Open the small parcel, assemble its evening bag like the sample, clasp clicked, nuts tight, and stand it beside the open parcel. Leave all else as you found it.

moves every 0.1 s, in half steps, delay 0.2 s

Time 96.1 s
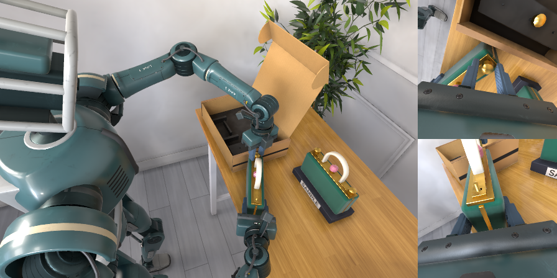C547 R532680349512530595599500488051e481649238 L535667386500600500583500556031e476597428

L500500500
L500500500500500500469
hold
hold
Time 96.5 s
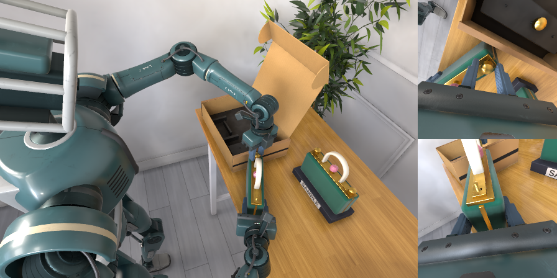C547 R532680349512530595599500488051e481650238 L535667386500600500582500557028e476597428

hold
hold
hold
L501498498500526500500
L500498500500570500500e500498500
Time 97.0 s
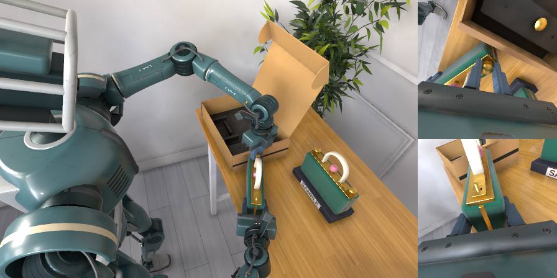C547 R532680349512530595599500488051e481649238 L535667386500600500582500557021e476597428

L501498498500600500500
L501498498501610498500
L501500498501612498500
L500500500500612500500
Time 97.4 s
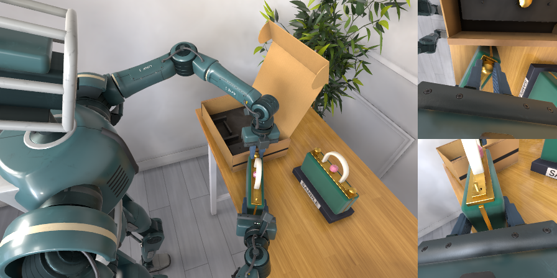C547 R532680349512529595599499488051e481650238 L535667386500600500600500497021e476598428

L501500498500612500500
L501498498500612500500
L498498499500612500500
L498498499500612500500
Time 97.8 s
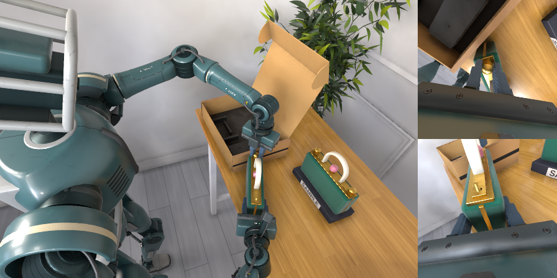C547 R532680349511530595599499488051e481650238 L535667386500600500565500424021e476600429

L500498500500612500500
L500498500500612500500
L500498500500612500500
L501498503500610500500
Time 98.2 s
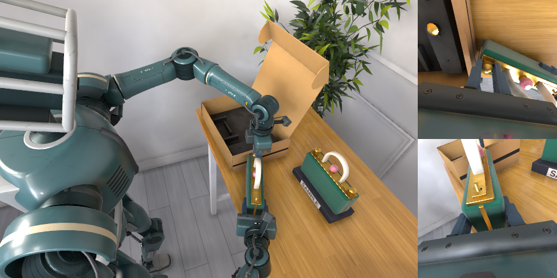C547 R532680349511530595599499489051e481650238 L535667386500600500487500401021e476602429

L501498503500610500500
L501498503501610498500e499498502
L501496503501612498500
L500496504501612498500
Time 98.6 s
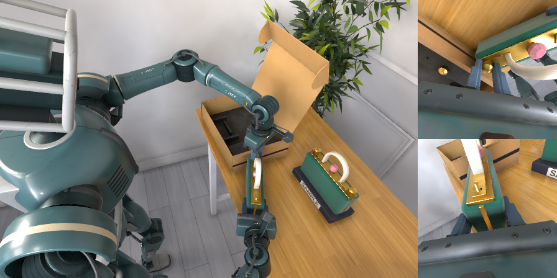C547 R532680349511530595599499488051e481649238 L535667386500600500418500442021e476603429

L502496505501612498500
L502498505501612498500
L503496503501610498500
L503496503503610499500
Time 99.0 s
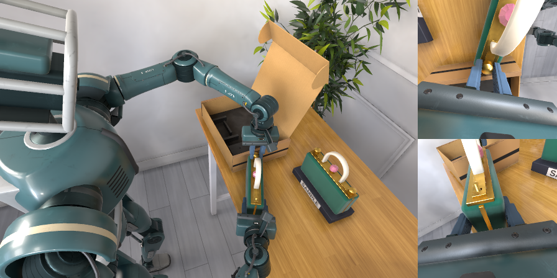C547 R531680349512530595599499488051e481649238 L535667386500600499402500522021e476605430

L503496503501612498500
L503496503501612498500
L503498503501612498500
L503496503501610498500
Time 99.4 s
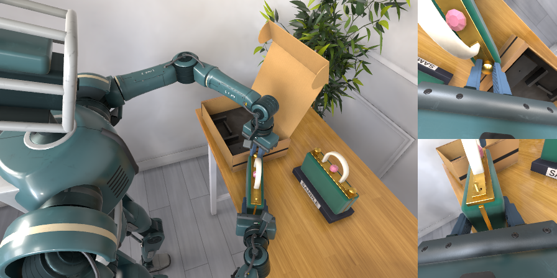C547 R532680349512530595599500487051e481650238 L535667386499600500450500587021e476606430

L504496501501612498500e497496503
L504496501501612498500
L504496501501586498500
L502498501501544498500
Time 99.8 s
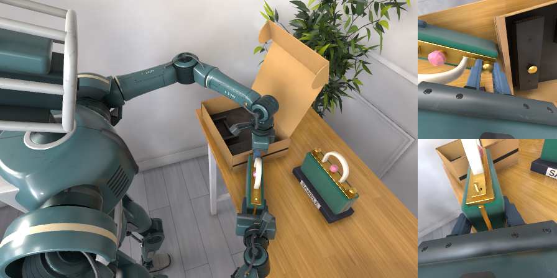C547 R532680349512529595599500487051e481650238 L535667386499600500530500596021e476606430

hold
hold
hold
hold
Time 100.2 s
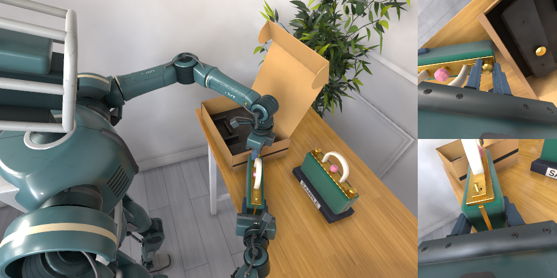C547 R532680349512529595599500487051e481650238 L535667386500600500548500588021e476607430

L502498501500500500511
hold
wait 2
L501502498500474500500
L501502498500430500500
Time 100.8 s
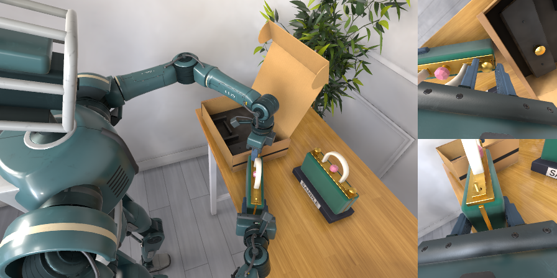C547 R532680349512530595599500488051e481650238 L535667386500600500548500588032e476606430

L500500500500400500500
L500500500498390499500
L500500500498388499500
L500502500499388502500e501490496
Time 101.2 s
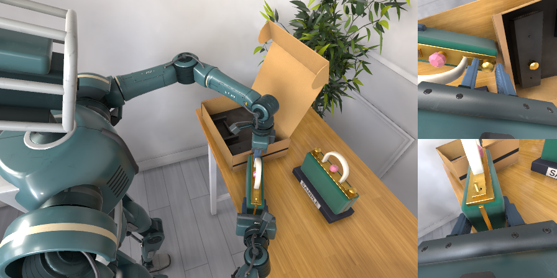C547 R532680349512530595599500488051e481650238 L535667386500600500495500600032e476606430

L500500500499388502500
L500500500500388500500
L500500500500388500500
L502500501498388499500
